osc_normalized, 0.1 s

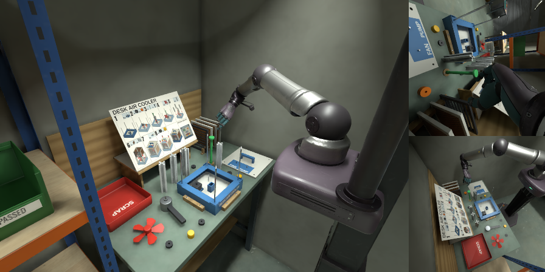R 619 -282 219, 52 20 -83, -40 91 -3, 30, tips 15 15 124, 15 78 126, 6 44 74, -10 40 66, -21 39 59. Base. Camera -15 675 735, 55 -70 -46, -78 -62 1

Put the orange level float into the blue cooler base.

[0.026, -0.036, -0.108, 0.006, -0.045, -0.218, 0.36, 0.000, 0.000, 0.000, 0.000, 0.000, 0.000, 0.000, 0.000, 0.000, 0.000, 0.000, 0.000, 0.000, 0.000, 0.000, 0.000, 0.000, 0.000]
